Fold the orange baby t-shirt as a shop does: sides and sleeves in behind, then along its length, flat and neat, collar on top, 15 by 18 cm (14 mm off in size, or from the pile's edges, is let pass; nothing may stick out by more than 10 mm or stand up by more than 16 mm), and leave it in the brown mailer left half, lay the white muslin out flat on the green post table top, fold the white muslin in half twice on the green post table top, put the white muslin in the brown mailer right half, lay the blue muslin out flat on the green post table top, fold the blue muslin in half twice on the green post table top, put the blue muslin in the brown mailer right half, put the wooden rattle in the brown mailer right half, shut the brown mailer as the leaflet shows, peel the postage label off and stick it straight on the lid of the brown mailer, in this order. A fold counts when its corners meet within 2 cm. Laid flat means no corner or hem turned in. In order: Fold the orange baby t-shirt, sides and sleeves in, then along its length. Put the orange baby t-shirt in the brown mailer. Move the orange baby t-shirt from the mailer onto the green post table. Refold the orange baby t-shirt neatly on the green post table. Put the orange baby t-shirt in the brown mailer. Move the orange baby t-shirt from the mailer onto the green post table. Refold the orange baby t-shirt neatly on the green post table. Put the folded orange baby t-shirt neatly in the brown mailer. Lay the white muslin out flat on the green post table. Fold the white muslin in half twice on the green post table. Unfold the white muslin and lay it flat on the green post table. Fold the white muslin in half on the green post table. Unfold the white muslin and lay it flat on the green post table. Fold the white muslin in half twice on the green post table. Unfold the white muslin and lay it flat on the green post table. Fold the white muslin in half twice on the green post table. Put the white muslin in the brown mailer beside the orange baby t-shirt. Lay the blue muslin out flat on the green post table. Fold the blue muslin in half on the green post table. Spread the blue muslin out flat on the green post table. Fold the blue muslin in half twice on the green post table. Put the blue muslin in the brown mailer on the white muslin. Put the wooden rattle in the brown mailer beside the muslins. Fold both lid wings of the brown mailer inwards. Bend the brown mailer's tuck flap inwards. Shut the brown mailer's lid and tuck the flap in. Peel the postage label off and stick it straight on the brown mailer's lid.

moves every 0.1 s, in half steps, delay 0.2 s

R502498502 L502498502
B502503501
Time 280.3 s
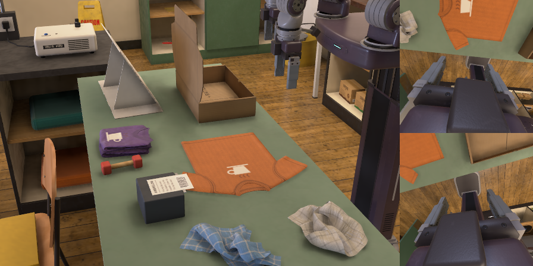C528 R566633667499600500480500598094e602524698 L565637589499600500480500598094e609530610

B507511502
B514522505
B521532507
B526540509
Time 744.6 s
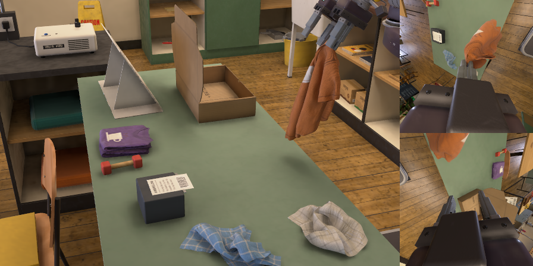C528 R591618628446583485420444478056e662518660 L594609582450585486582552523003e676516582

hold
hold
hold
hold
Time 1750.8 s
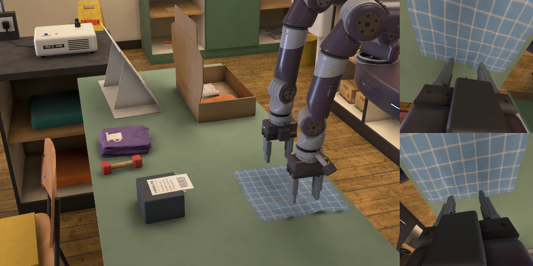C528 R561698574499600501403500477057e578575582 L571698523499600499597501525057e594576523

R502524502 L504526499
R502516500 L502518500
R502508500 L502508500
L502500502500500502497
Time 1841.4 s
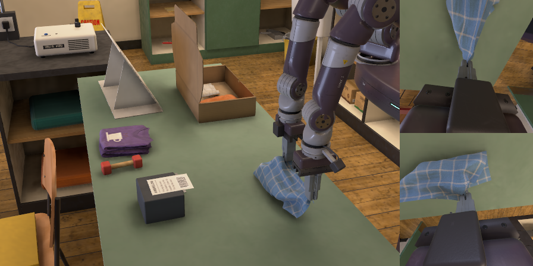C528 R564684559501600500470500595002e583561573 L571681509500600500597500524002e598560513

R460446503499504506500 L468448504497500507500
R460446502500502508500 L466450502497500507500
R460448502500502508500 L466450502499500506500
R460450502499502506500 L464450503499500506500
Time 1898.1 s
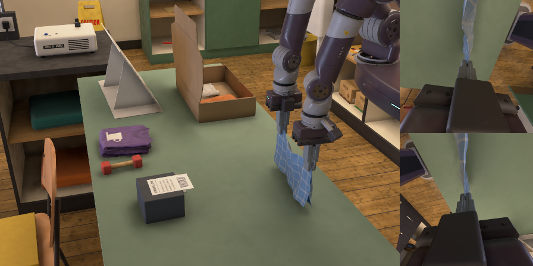C528 R564673576501600501402501479002e585550586 L575673524500600499598500521002e603552524

L513498504500498498500
R504500501500498500500
hold
hold
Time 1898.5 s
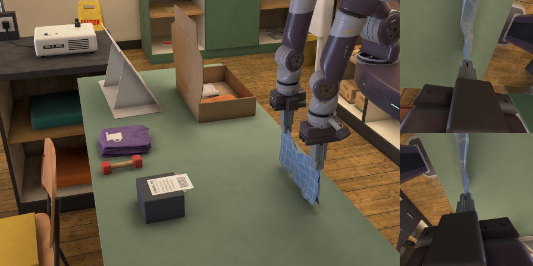C528 R567673577503600501403503477002e585550586 L579673525502600500597498523002e604551524

R502498500
hold
hold
hold
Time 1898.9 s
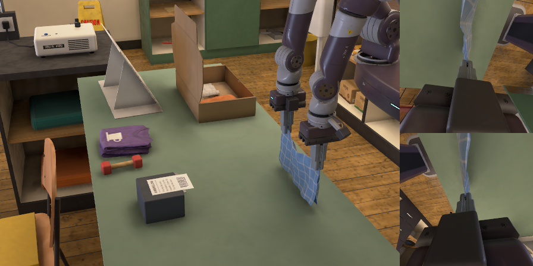C528 R567673577503600501403503476002e585550586 L579673525502600500597498523002e604551524

hold
hold
hold
hold
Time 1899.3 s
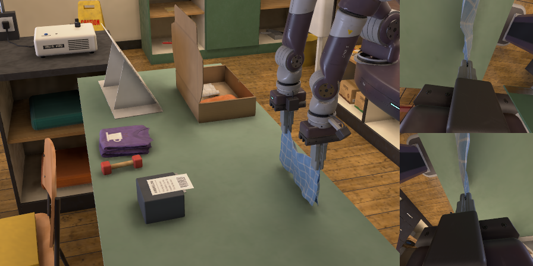C528 R567673577503600501403503476002e585550586 L579673525502600500597498523002e604551524

hold
hold
hold
hold
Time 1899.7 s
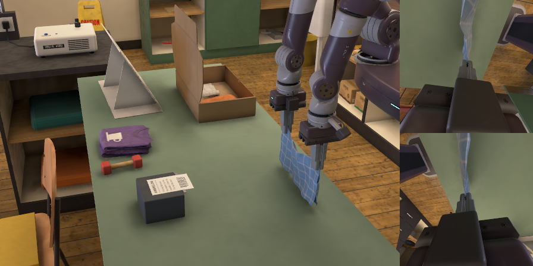C528 R567673577503600501403503476002e585550586 L579673525502600500597498523002e604551524

hold
hold
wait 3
R500506500500500502500 L502504500500500502500
R498512500499500504500 L500512498
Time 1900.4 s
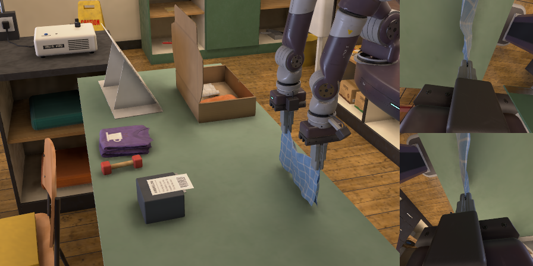C528 R567673577503600501403503476002e585550586 L579673525502600500597498523002e604551524

R496516499499500504500 L496518499499500504500
R493520497499500504500 L491520498499500506500
R487522496 L487522496
R483524497 L483522495
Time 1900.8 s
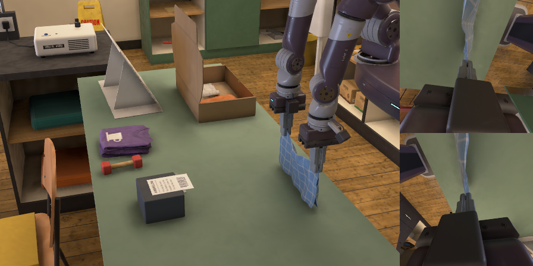C528 R566676577500600501403501476002e583553585 L578676525500600499597500523002e601554524

R479522496 L478522494
R477520494 L477520494
R477518494 L478518494
R477518494 L478518494
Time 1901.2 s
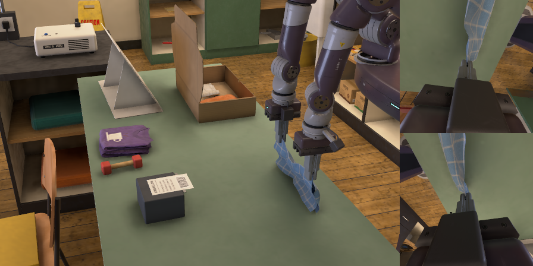C528 R561682576500600501403500476002e579559584 L573681524499600500597501523002e597560523

R477518494 L477518494
R477518494 L475518495
R477518494 L477518494500498500500
R478518494500500498500 L478518494500498498500
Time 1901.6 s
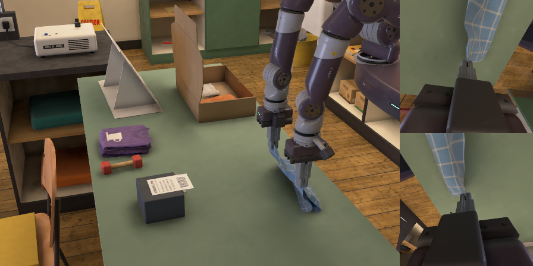C528 R555687574500600501403500476002e576564584 L567686522499600500597501523002e594565522

R478518494 L478518494500500498500
R479520496502500498500 L478520494501500496500
R479520496501500496500 L479520496501500496500
R478520494501500496500 L479518496502500498500
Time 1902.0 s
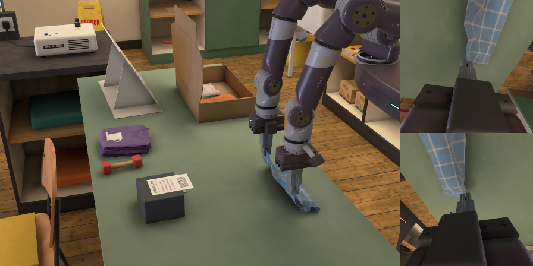C528 R550691573502600501403502476002e573570583 L562690521501600500597499523002e590571521

R478518494501500496500 L479518496502500498500
R478518494 L478520494501500496500
R479518496501500496500 L478520494501500496500
R481520495501500494500 L478518494501500496500
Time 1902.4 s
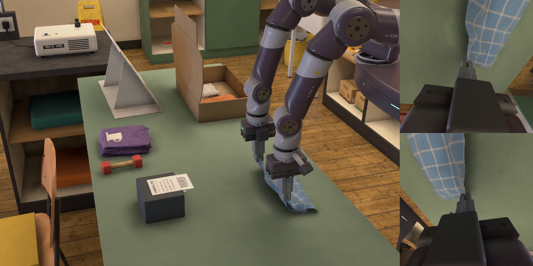C528 R545696572506600502403506477002e570577583 L557695520505600501597495523002e587578520

R480520494501500494500 L478518494501500494500
R478518494501500496500 L481518495501500494500
R479516496501500496500 L481516495501500496500
R483514497501500496500 L481514495501500496500
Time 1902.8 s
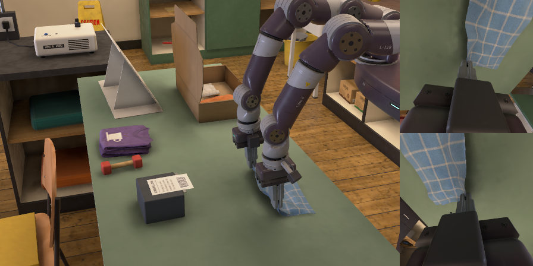C528 R540701570511599503403511477002e567585583 L551700518510599502597490523002e584586519

R487510496 L485510497
R489506496 L489506498
hold
hold
